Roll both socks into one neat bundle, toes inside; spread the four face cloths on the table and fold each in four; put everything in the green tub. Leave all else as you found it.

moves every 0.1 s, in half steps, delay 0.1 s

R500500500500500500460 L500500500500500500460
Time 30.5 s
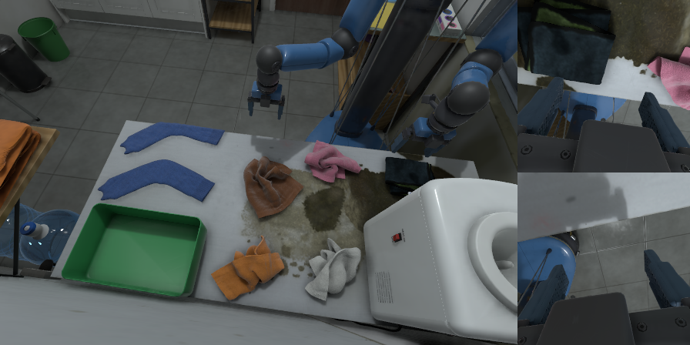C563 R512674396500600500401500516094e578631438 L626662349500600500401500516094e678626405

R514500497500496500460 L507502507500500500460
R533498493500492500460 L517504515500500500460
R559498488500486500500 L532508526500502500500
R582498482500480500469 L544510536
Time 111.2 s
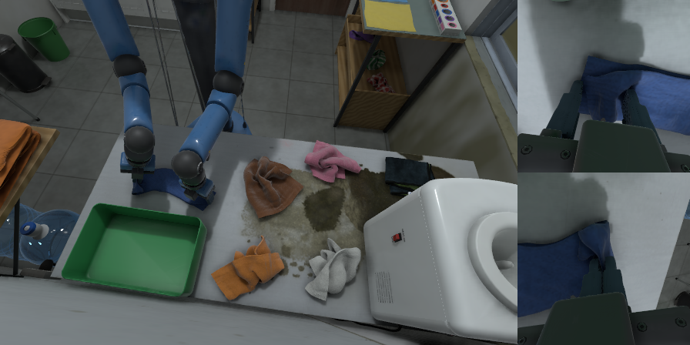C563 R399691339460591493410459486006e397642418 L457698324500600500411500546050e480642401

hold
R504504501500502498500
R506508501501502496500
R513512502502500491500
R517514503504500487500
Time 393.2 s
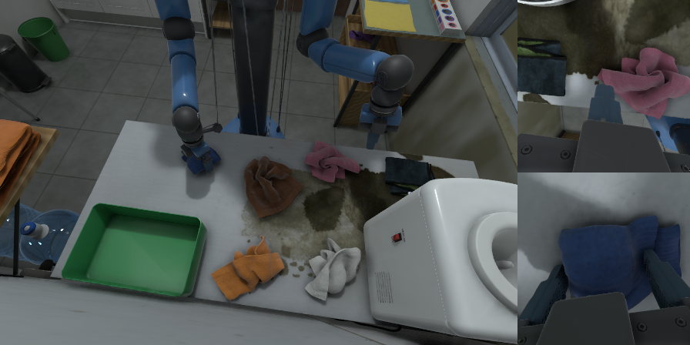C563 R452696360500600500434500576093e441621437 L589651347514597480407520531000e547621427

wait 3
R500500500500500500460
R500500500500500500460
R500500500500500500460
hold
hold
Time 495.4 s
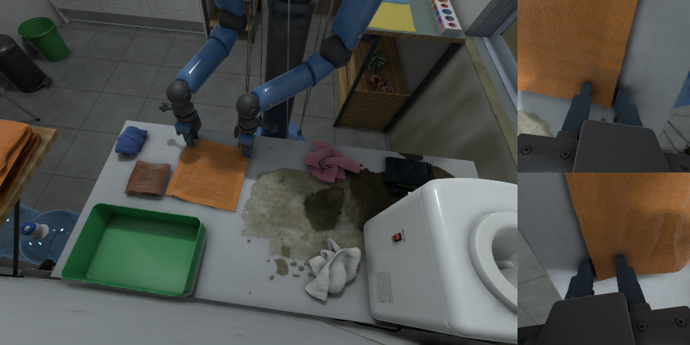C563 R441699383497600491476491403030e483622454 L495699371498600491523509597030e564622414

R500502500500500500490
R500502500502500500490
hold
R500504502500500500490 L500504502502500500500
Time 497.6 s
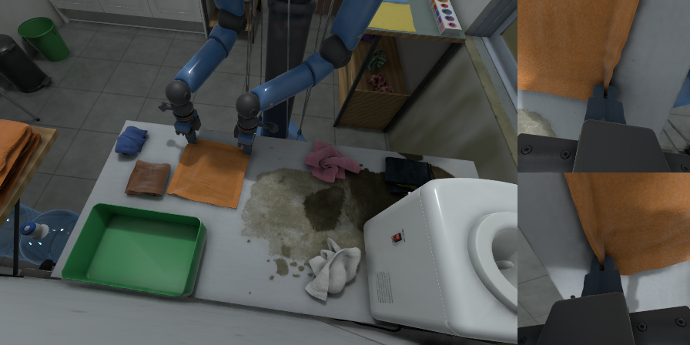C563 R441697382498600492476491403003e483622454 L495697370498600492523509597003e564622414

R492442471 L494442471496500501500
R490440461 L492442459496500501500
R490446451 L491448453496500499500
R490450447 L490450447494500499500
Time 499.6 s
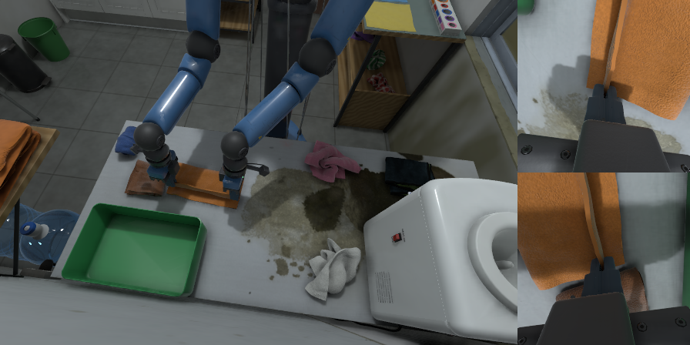C563 R430692334497599487477486404003e463619414 L485692321494597475522526594003e543607387

hold
L500500500
hold
hold
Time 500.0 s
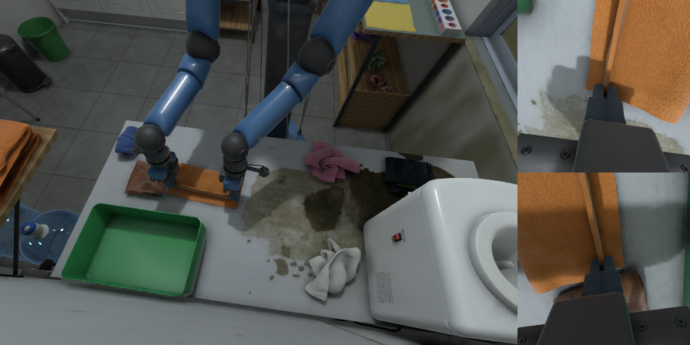C563 R430692334497599487477486404003e463619413 L485693321494597475522526594003e542607387

R500504500500500500531 L499504496500500500529
R500510498 L498510492
R498508492 L498508490
R498504490 L498504490
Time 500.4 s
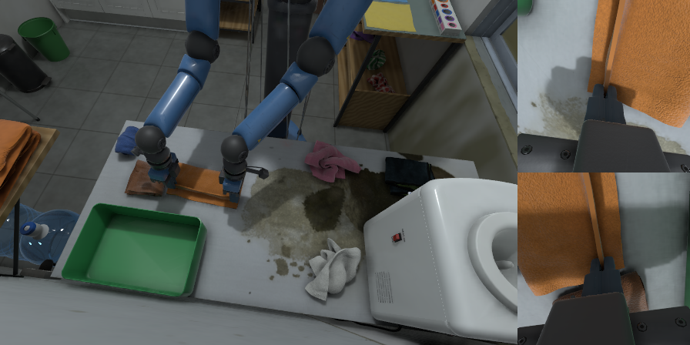C563 R430694333497599487477486404003e463619413 L485694320494597475522526594003e541605385

R498498488 L498498488
R498492488 L498494488
R498488490 L498488490
R499482494 L499480494
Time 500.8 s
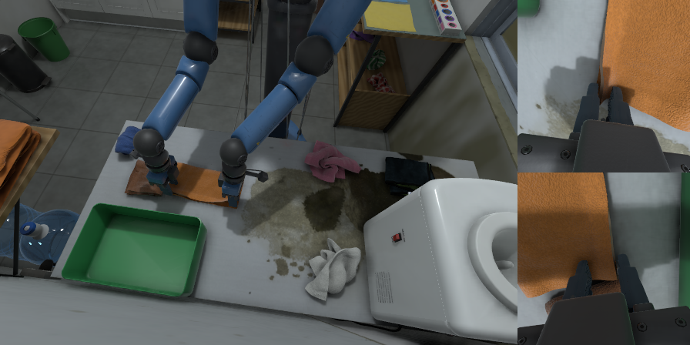C563 R429693331497599487477486404034e462618411 L484694318494597475522526594022e539603383

R500472498 L500472498
R500468500 L500470500
R500480500 L500480500
R500494500
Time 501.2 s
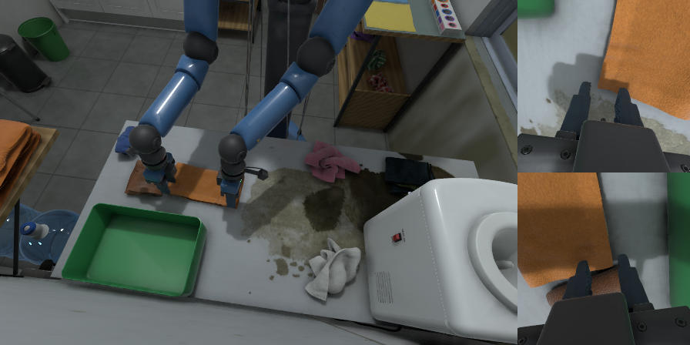C563 R429688330497599486477486404034e462618411 L484688317494597475522526594032e541605384

hold
R500500500 L500500500
hold
hold
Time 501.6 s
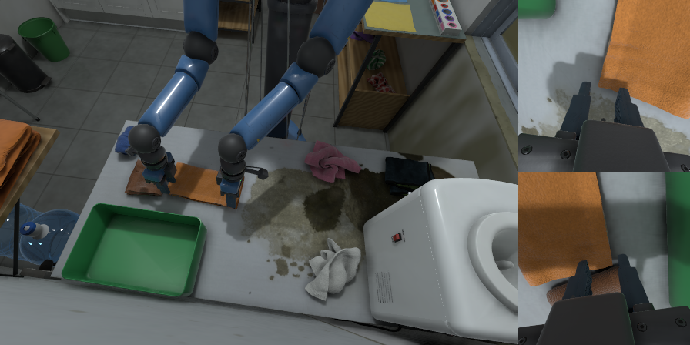C563 R429688330497599487477486404034e462618411 L484688317494597475522526594032e541605384

hold
R500498502
hold
R500500502
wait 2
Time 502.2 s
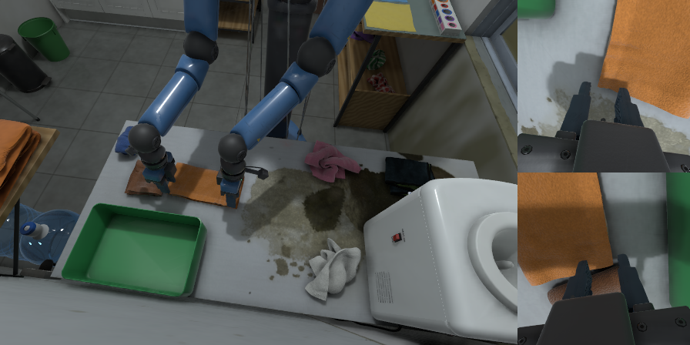C563 R429687330497599487477486404034e462618411 L484688317494597475522526594032e541605385

hold
R508496500500506500504 L518490500500498500500
R516496499500514498500 L539482500500496500500
R527494501500524498500 L562474502498494500500
R533490502501532496500 L576466501498492500500
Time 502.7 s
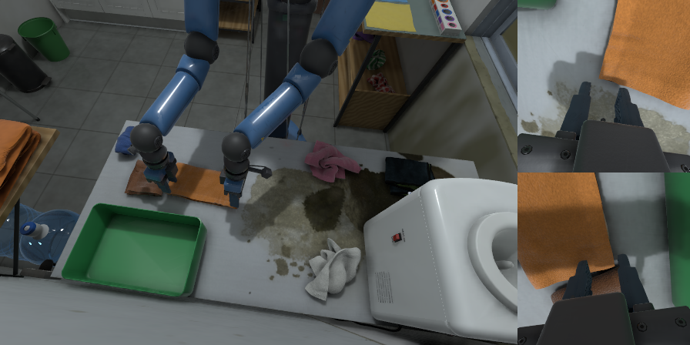C563 R431687330497599487472486405034e463618411 L488686317495597475520526594032e545608387

R535488501501534496500 L584464502498494500500
R535490499501534496500 L586468499496496501500
R538494499501534494500 L587472495496498501500
R539494500501534494500 L586472493496500499500
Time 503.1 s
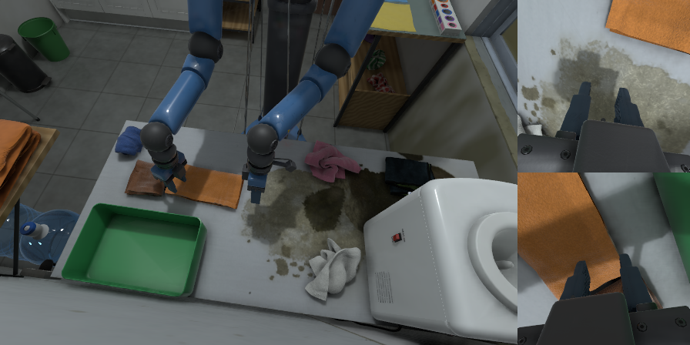C563 R438685330497599488449488415038e465619413 L505678317495596472516528595032e558616395

R541496500501534496500 L587472495496500499500
R541498500502534498500 L587472495
R539500500502534500500 L587472495498500500500
R537502501502534500500 L587472495496500501500
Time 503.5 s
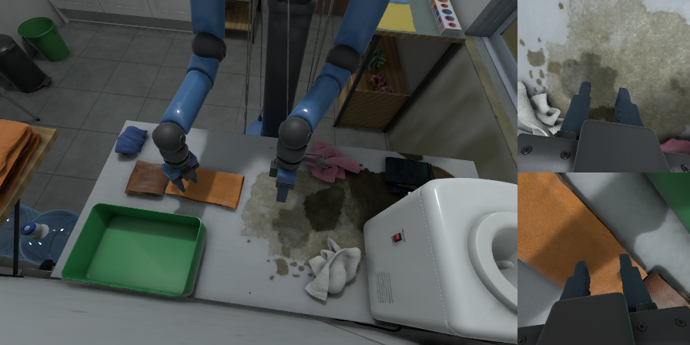C563 R447684330497599490428491431038e468619414 L524672316495595470516530594032e568620402

R537504501502532500500 L587474495496500499500
R537504501502534502500 L582474494496500499500
R539504500502534502500 L566478495
R541504500500534502500 L547484499
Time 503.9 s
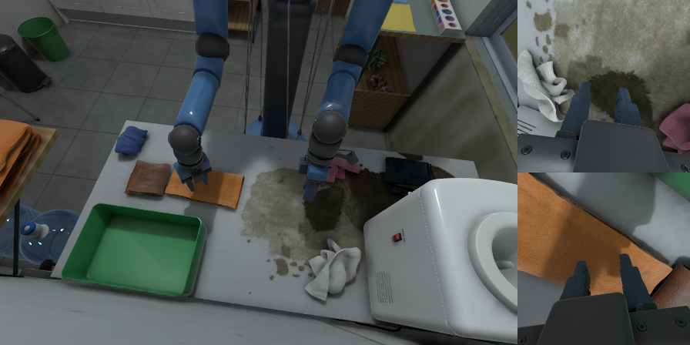C563 R455685330494600492413491452038e470620414 L543666314494594467516533593032e575622407

R541504500500534500500 L524492499
R541504502502534500500
R541504500502534502500 L500500500
R541504500502534502500
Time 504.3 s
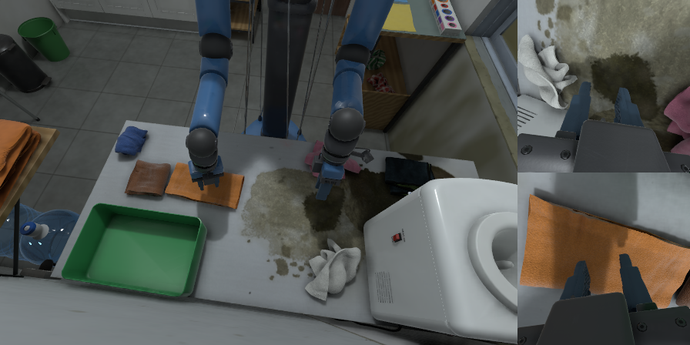C563 R466686330491600496403490479038e474619412 L550664314494594467516533593032e576622408

R541504500502534500500 L500500500498500500500
R539504500502534500500
R535506501500534500500
R533506502500532502500
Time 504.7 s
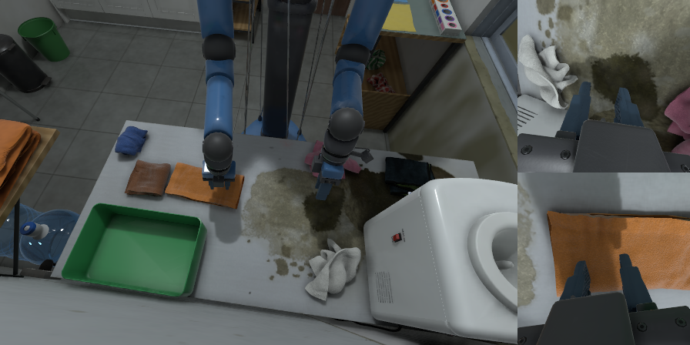C563 R473687330490599499401490501038e476618410 L550664314494594466516534593032e576622409

R539514502502526502500
R547522499503518504500
R542528498501508504500
R530526498501502504500
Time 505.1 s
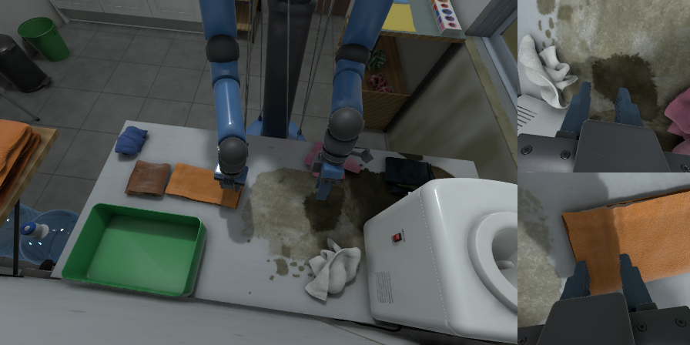C563 R482690330488599503403488521038e479617407 L550664314494594466516534593032e576622409

R515518501500500502500
hold
R500500502
hold
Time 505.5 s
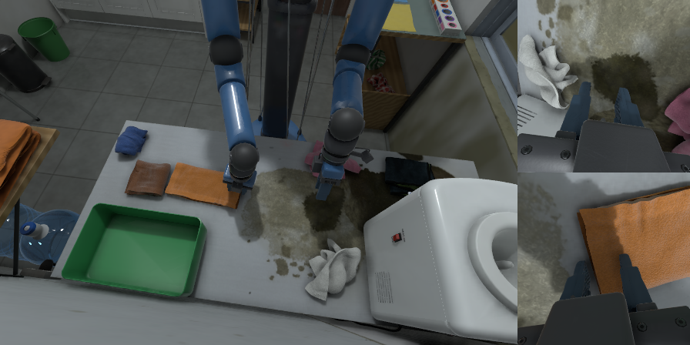C563 R486694330486599503404486522038e481616404 L550664314494594466516534593032e576622409

hold
R500502498
R499508496500500502500
R499514496
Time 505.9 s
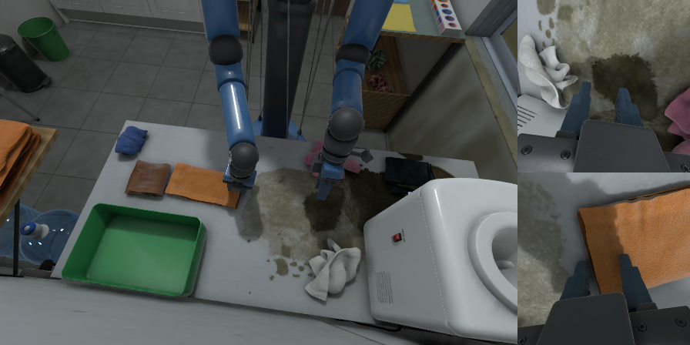C563 R486695330486599503403486522038e481616404 L550664314494594466516534593032e576622409

R500518498500500502500
R500514498500500502500
R500510498
hold
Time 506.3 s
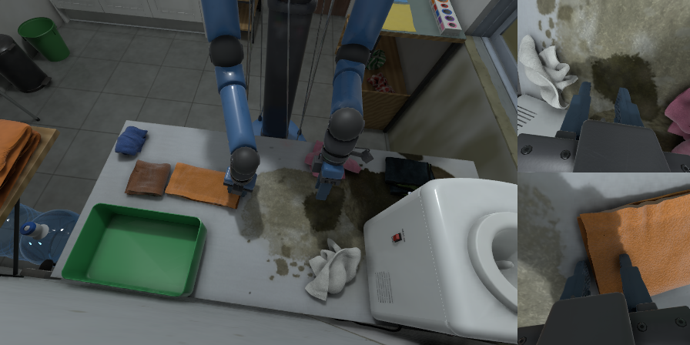C563 R486698329485599503404484522038e481615402 L550664314494594466516534593032e576622409

hold
hold
R500506500500500500462
hold
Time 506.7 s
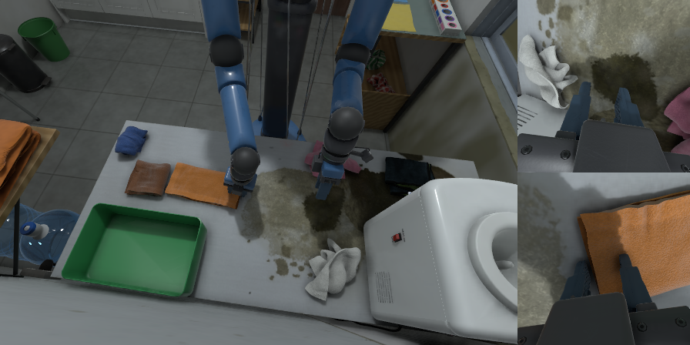C563 R486698329485599503404484522038e481615402 L550664314494594466516534593032e576622409

hold
hold
hold
hold
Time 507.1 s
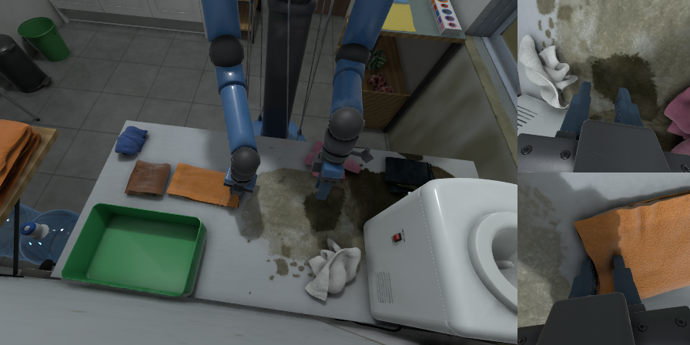C563 R486698329484599503404484522018e481615402 L550664314494594466516534593032e576622409

hold
hold
hold
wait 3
R497500505
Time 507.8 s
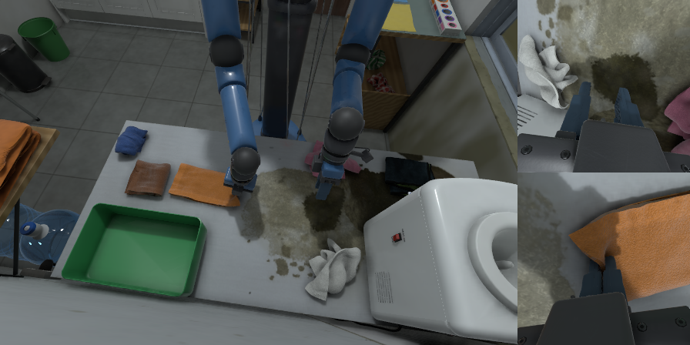C563 R486698329484599503404484522006e481615402 L550664314494594466516534593032e576622409

R495492505501500496500
R491482504499500494500
R489470504498500492500
R487464505498500492500
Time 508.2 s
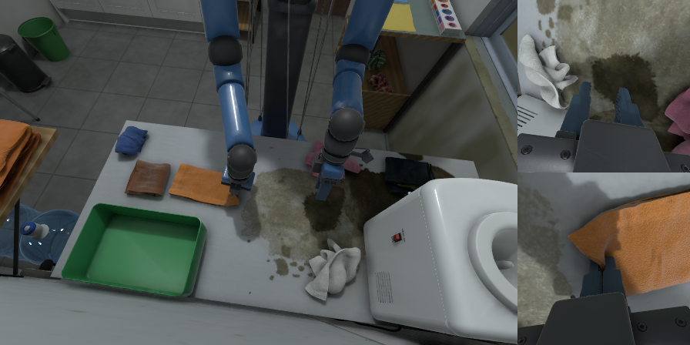C563 R485695329487599502403487522006e480616404 L550664314494594466516534593032e576622409

R486464503499500494500
R491472504499500494500
R494482501
R496490501500500498500
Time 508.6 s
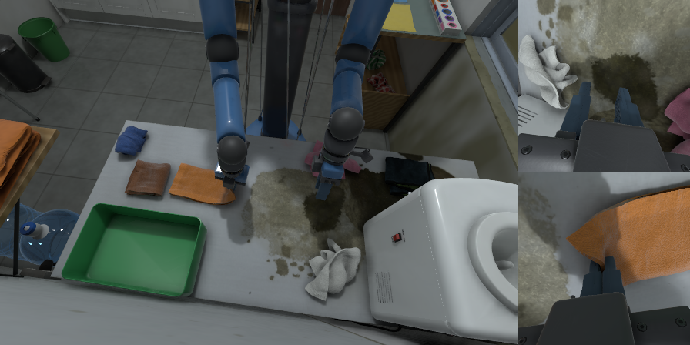C563 R482688330492600501403492522005e478618408 L550664314494594466516534593032e576622409

hold
hold
hold
R492490502
R482478503500500498500
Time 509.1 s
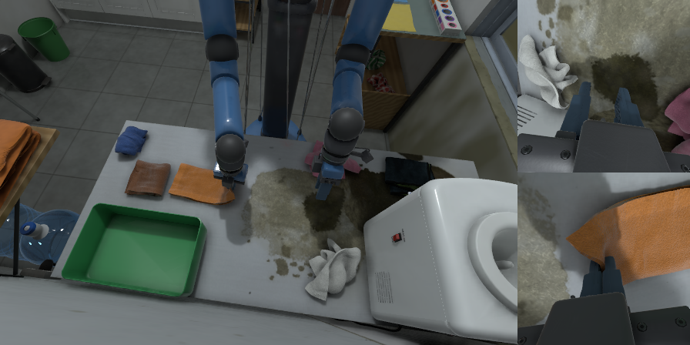C563 R482687330493600501403493522005e478618408 L550664314494594466516534593032e576622409

R471468510499500496500
R464460511499500494500
R455460511498500492500
R449468512498500490500
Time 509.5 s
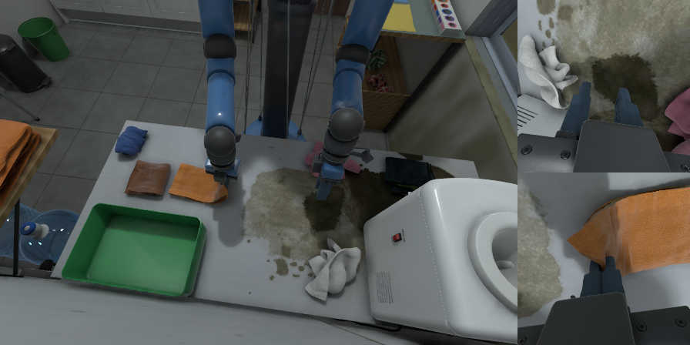C563 R475679332497600500402497522005e474619413 L550664314494594466516534593032e576622409

R447474512498500490500
R445478513498500490500
R445490513500500488500
R445500511497500486500
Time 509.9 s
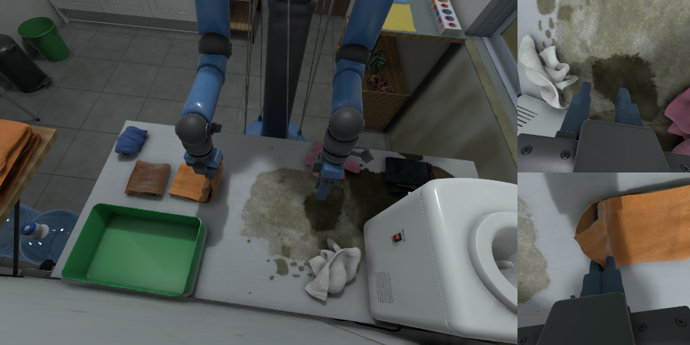C563 R464674335503600499402504522005e472620415 L550664314494594466516534593032e576622409

R443506511497500486500
R443514513498500488500
R449522510498502490500
R455530509498502490500
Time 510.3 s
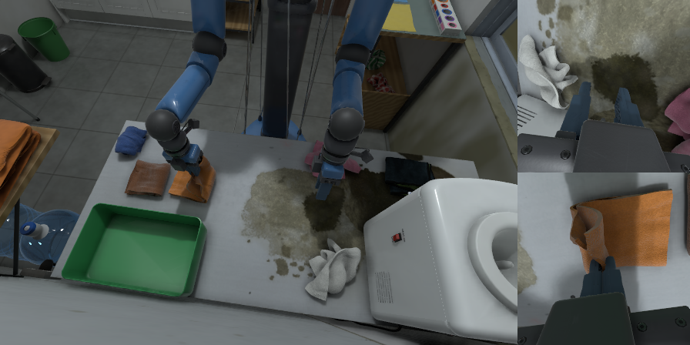C563 R452676337514599497403514521005e467620416 L550664314494594466516534593032e576622409

R459536510498500490500
R461538510496500493500
R467534507497500495500
R474530505
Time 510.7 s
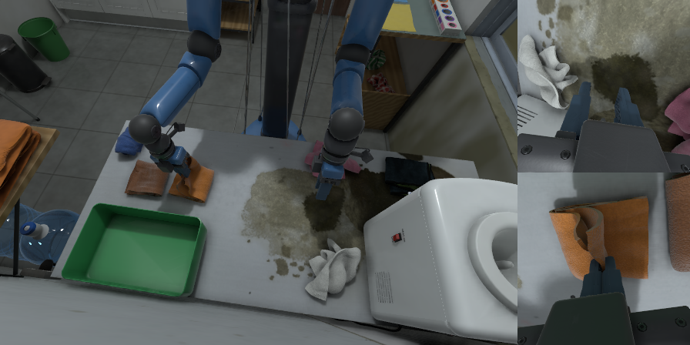C563 R442684340521598495405522521005e462619415 L550664314494594466516534593032e576622409

R482522503
R489516504
R495508503
hold
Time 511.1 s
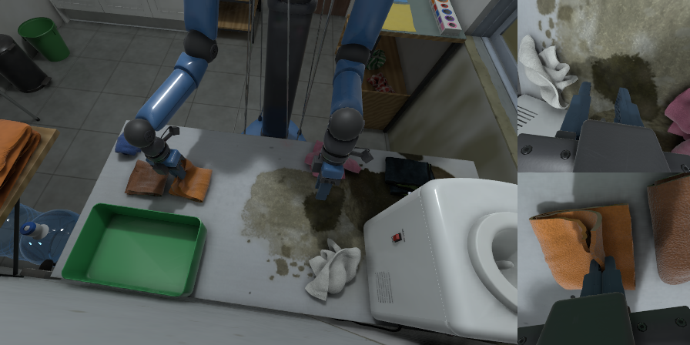C563 R438689341522597495405522521005e461619414 L550664314494594466516534593032e576622409

hold
R496508501500500500531
R492518502
R488516502
